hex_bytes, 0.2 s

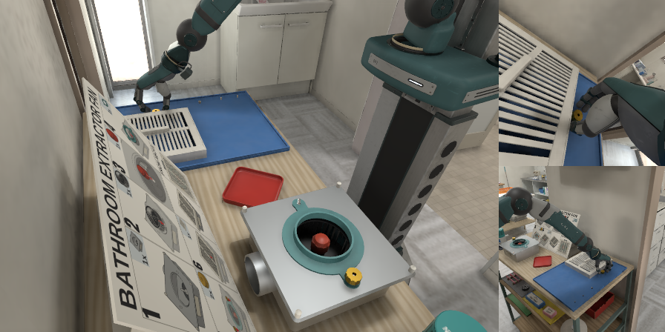R -242 470 798, 0 100 0, -100 0 -4, 31, tips 15 24 125, 21 70 125, 4 70 125. Base. Camera 496, 3 64 77, 100 -5 0

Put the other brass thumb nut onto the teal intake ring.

800800800800800800B4380582B8008027E68008007DF7FF800800800
